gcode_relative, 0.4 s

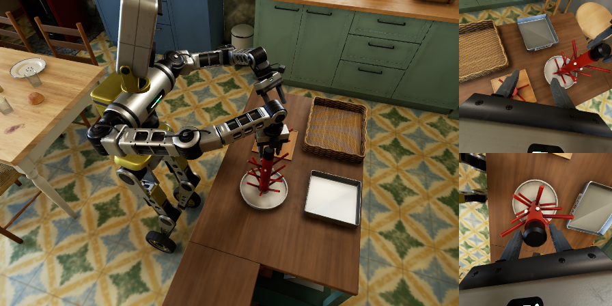R 555 32 279, 1 -1 -100, 85 53 0, 54. L 515 252 320, 57 -28 -78, -44 -90 0, 64. Base. Camera 687 -631 1119, -25 57 -78, 92 39 -2

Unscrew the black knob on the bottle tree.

T1 G91 G1 X0.0 Y0.2 Z0.1 A0.4 B0.1 C-36.0 S32.4
